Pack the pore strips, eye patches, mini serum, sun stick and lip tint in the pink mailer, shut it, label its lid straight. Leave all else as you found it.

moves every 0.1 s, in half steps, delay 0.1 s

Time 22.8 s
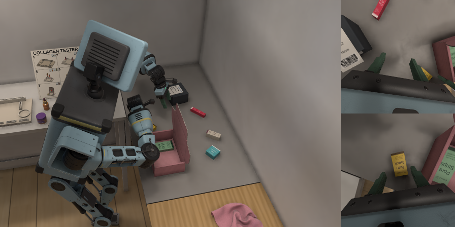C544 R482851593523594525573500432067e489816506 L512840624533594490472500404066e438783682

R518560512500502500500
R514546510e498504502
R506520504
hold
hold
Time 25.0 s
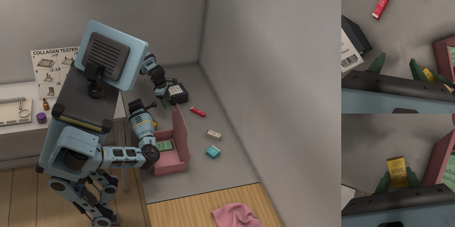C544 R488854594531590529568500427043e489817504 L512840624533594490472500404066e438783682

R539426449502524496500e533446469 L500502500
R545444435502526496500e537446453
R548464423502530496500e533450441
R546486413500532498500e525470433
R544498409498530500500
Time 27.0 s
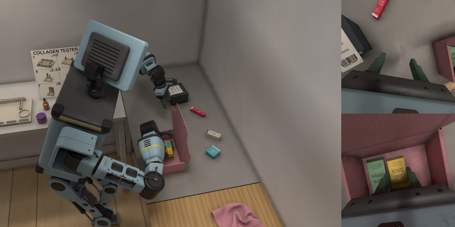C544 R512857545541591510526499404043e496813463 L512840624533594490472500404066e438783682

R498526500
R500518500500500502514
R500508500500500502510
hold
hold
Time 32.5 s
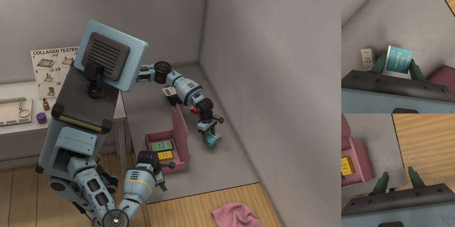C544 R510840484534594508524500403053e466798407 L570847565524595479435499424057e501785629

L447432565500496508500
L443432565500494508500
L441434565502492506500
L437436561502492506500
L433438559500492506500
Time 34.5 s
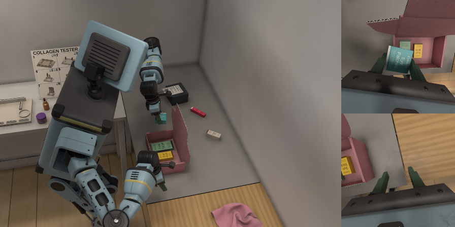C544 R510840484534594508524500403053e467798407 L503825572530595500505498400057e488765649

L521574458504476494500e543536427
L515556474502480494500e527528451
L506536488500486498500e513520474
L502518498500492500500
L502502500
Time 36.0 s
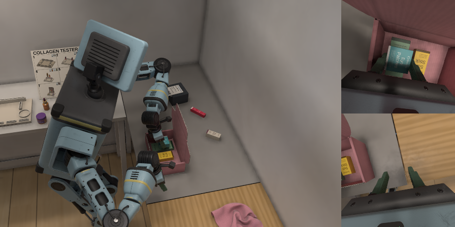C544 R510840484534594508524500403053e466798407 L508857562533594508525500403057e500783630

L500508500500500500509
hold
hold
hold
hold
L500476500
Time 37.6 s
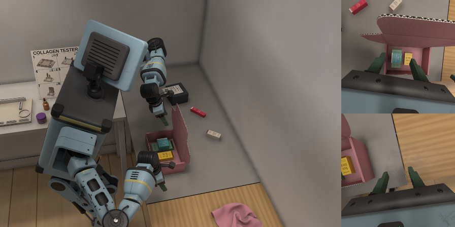C544 R510840484534594508524500403053e466798407 L511811564541591504509500400066e493757638

L532402517502512492488e468458523
L550416523500514492500
L567436527500518494500
L579480534500518498500
L587526534500516502500
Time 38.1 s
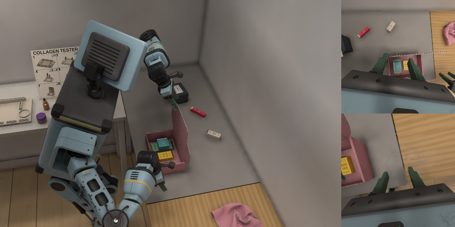C544 R510840484534594508524500403053e466798407 L524788571548588498495500400054e485750646

L583556532500514502500
L575568528500512502500
L569576525500512504500e506540510
L563582525500510506500
L561584525500510506500
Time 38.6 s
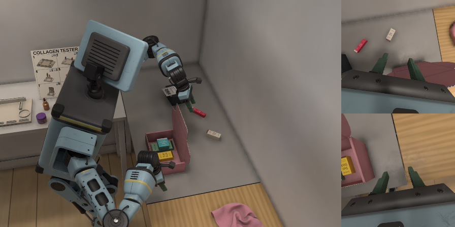C544 R510840484534594508524500403053e466798407 L546805579543590492482500402054e486762651

L562588523502510506500
L560588521502510504500
L556588519502510504500
L554588519502510506500
L554588517500512506500e521538474
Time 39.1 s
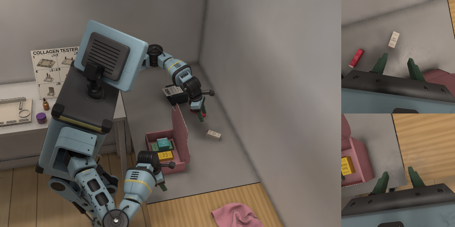C544 R510840484534594508524500403053e466798407 L562829586537592490473501404054e490774649

L550586513500512504500
L544580511502512504500
L532562505502512502500
L520542500500510500500
L508520498500506500500
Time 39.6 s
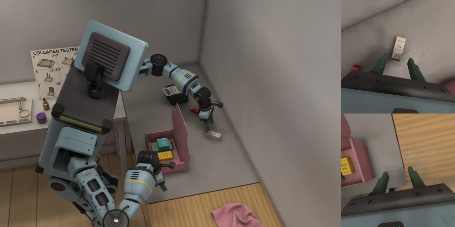C544 R510840484534594508524500403053e466798407 L574849589532594487462500407054e495785642

L502506498
hold
hold
L506522496498502500500
L514546494
L518558492500502500500
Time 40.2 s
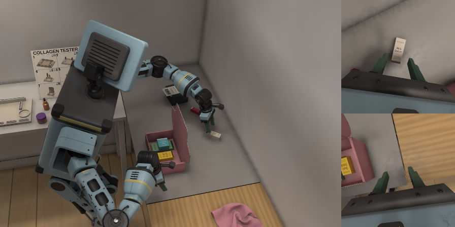C544 R510840484534594508524500403053e466798407 L576852589532594486460500408054e496788640

L520554490
L514542492
L508524496
L504510500
hold
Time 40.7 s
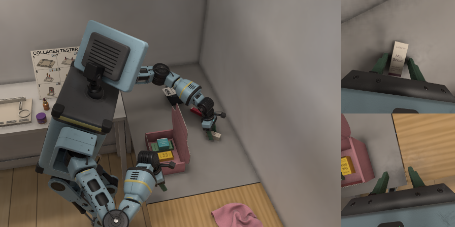C544 R510840484534594508524500403053e466798407 L580865587531594486459500409054e498795633

L500500498
L500500498500500500467
hold
hold
hold
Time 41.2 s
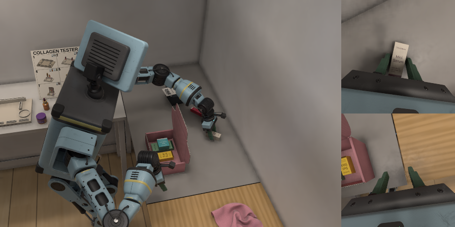C544 R510840484534594508524500403053e466798407 L580865587531594486459500409036e498795633

hold
hold
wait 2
L498472498500496500500
L496442494502490500500
L490416486506486502500
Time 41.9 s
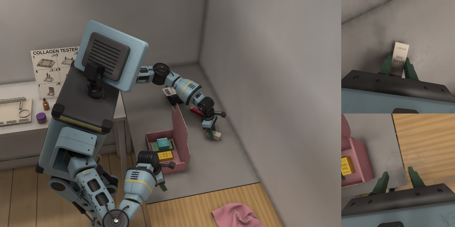C544 R510840484534594508524500403053e466798407 L580861586532594487461500408031e498794633

L482404476510482504500e510438488
L479398468512482506500e510432478
L475400461512484508500
L473404459512486508500
L471404457512488506500
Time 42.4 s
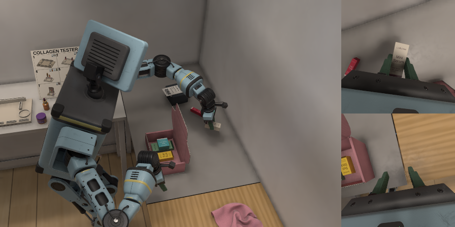C544 R510840484534594508524500403053e466798407 L574835578528596500476507403031e500778630

L469404455512488506500
L467406451510488508500
L465408449510490508500
L463410449512490508500
L459412447510490508500
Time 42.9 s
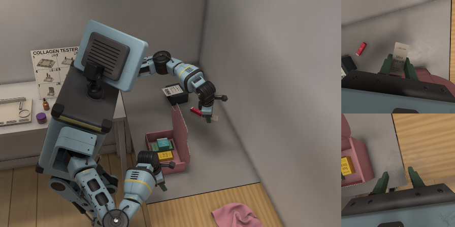C544 R510840484534594508524500403053e466798407 L565809565521597513486516402031e502763617

L455416443510490506500
L453420441510490506500
Re500502500 L449424437508490506500e481444430
L445430435506490506500e467432429
L441436433506490504500e459432427
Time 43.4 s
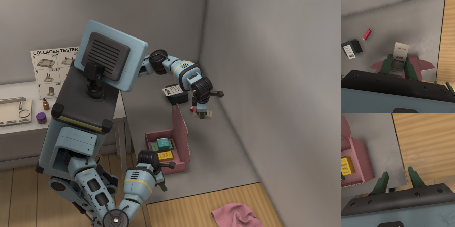C544 R510840484534594508524500403053e466798407 L551786548513597522494523403031e499749599

L435444431504490504500e461446429
L431454427502492502500
L427472427500492500500
L423492428498490500500
L423520436496490496500
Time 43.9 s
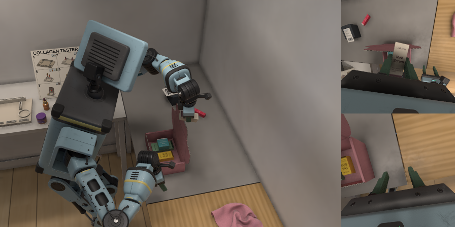C544 R510840484534594508524500403053e466798407 L532775528509596525502525403031e490736581

L429550447494492492500
L445578467490492490500
L462596489488492488500
L476606506488494488500
L484606514488496488500e527530539
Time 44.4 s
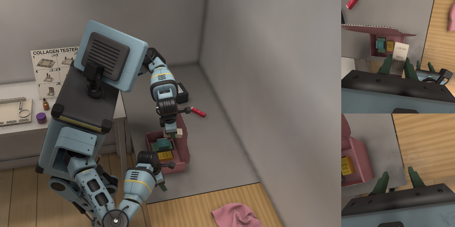C544 R510840484534594508524500403053e466798407 L517794519517597519512517402031e490736582

L490606520490494488500
L496606524490494488500
L499606526490496488500
L501606528490494488500
L503600528492494488500
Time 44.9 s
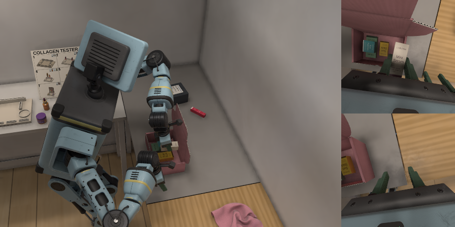C544 R510840484534594508524500403053e466798407 L515824525527596511518506402031e497745591

L503590526494494490500
L502568518496492494500
L502546510498492496500
L500524506
hold
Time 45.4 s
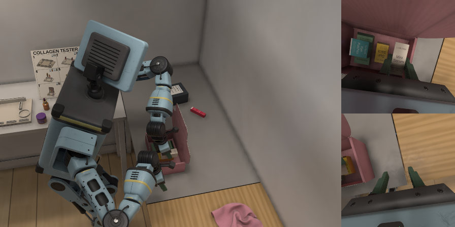C544 R510840484534594508524500403053e466798407 L516843530533594509525500403031e501754593

hold
hold
L502520500e500504490
L502544498
L502564498
L502574500
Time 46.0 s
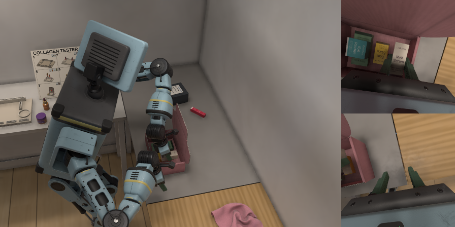C544 R510840484534594508524500403053e466798407 L516848530533594509525500403031e501757591

L500566500
L500548500
L500530500
L500518500500502500515
L498510500500502500509
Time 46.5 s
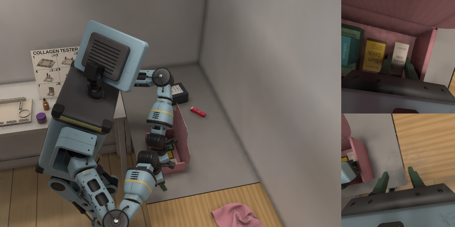C544 R510840484534594508524500403053e466798407 L516863530533594509525500403031e504767587

hold
hold
L500500500
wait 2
L500478500
L500452500e494462510
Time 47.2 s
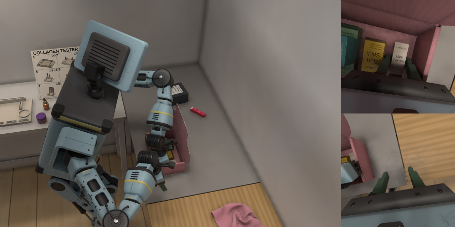C544 R510840484534594508524500403053e466798407 L516865530533594508524500403040e504768587

L500426502500502500500e490444518
L496408506502508502500
L481406526510514510500
L469412547516520516500
L465420565520520520500
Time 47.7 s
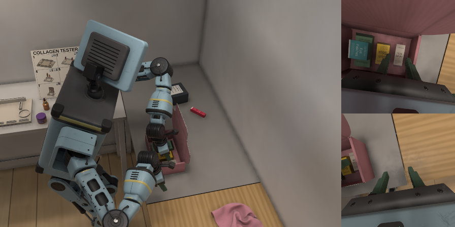C544 R510840484534594508524500403053e466798407 L514844532531595509518504402040e501754594

L466426577524518520500
L474430585524516516500
L482434590522516514504e471456565
L492436592518516512500
L502438592514514508500
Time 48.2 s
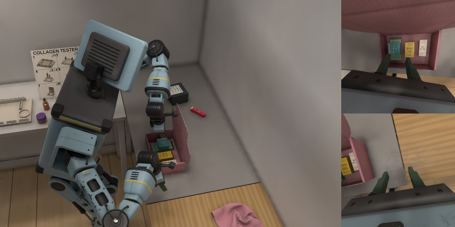C544 R510840484534594508524500403053e466798407 L507824553519595523499524403042e495741611

L512442592510514506500
L522448594506516504500
L530458597502516502500
L536470597500514500500e452510591
L542482595498516498500
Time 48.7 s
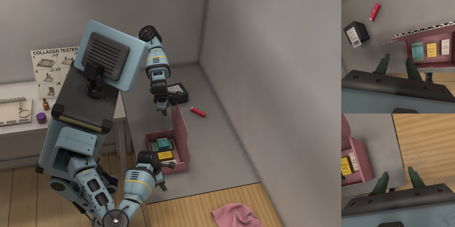C544 R510840484534594508524500403053e466798407 L511809579519594527483531406044e483738637

L548496593494516498500
L552514591490516498500
L554528585488514496500
L554540577488514496500e461550559
L555550573486514496500
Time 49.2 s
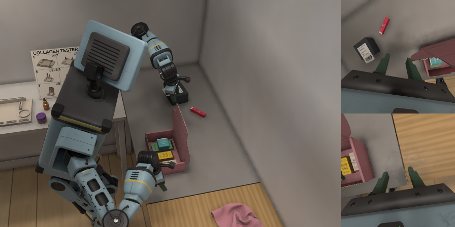C544 R510840484534594508524500403053e466798407 L524809605524595517470524408044e470749661

L555558567484512496500
L555566563484512498500
L553570559484514498500
L553572555484512496500
L551576551484512496500
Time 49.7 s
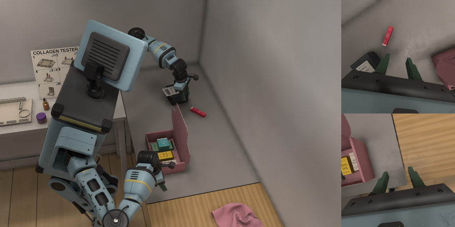C544 R510840484534594508524500403053e466798407 L539826624528596500459512410044e464764671

L551578547484514498500e510532500
L547578541486514498500e520528492
L543572531488514498500
L532556519490512498500
L520540506494510498500
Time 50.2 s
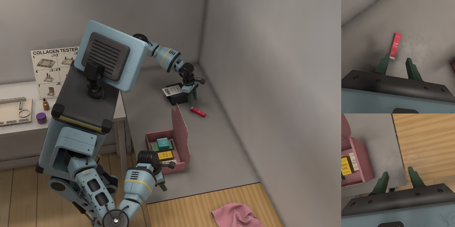C544 R510840484534594508524500403053e466798407 L552847637528595484447501415044e467773670

L510520500
hold
hold
hold
hold
L510518494500502500500
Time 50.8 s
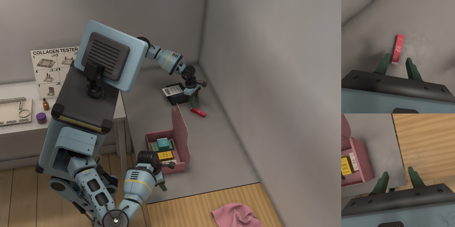C544 R510840484534594508524500403053e466798407 L555852638529594480444500417044e469776669

L518538490
L522550488500502500500
L520550490
L512538492
L506522496
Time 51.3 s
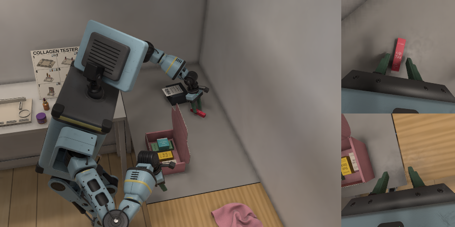C544 R510840484534594508524500403053e466798407 L559862635528594480442500418044e475781665

L502510498
hold
hold
L500500500500500500467
hold
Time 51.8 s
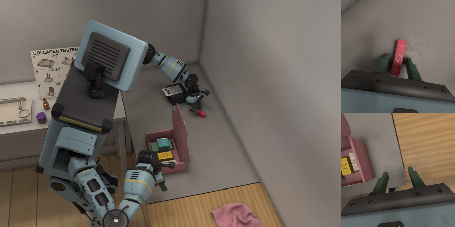C544 R510840484534594508524500403053e466798407 L560865635528594480442500418043e476782664

hold
hold
hold
hold
L496476500502496502500
L488450498504490504500e490464508
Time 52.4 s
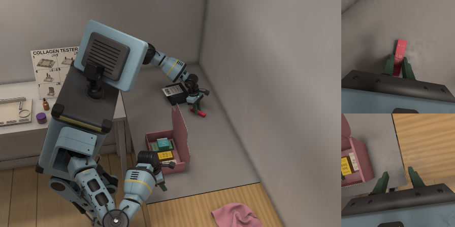C544 R510840484534594508524500403053e466798407 L560865635528594480443500418021e476782664

L464434491508484508500
L436432485510482514500
L420434480512482520500e464470523
L415440474514484522500
L413446470514484522500
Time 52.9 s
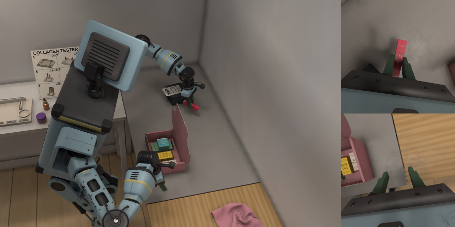C544 R510840484534594508524500403053e466798407 L545847631519598492456501410021e470772668

L411450466512484522500
L409452460510486522500
L411454456510486522500
L413456452508486520500e498472492
L415458446508486518500
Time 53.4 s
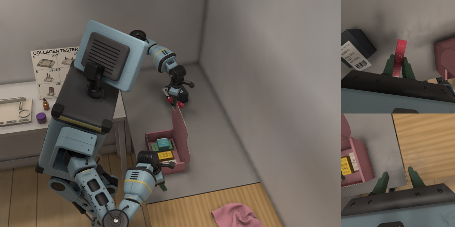C544 R510840484534594508524500403053e466798407 L521834620501600503469503405021e465766670

L417460440506486516500
L419466434504486516500
L427466429504486512500
L434470423502484510500e529460465
L440476415500484506500
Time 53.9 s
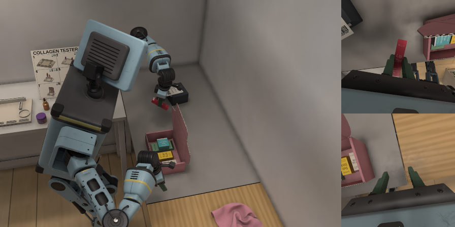C544 R510840484534594508524500403053e466798407 L500824603488599507482505402021e468759666

L446482409500484502500
L458488401500482498500
L472496397498482494500
L490508396496484486500e552464411
L508520396496484480500e550466401
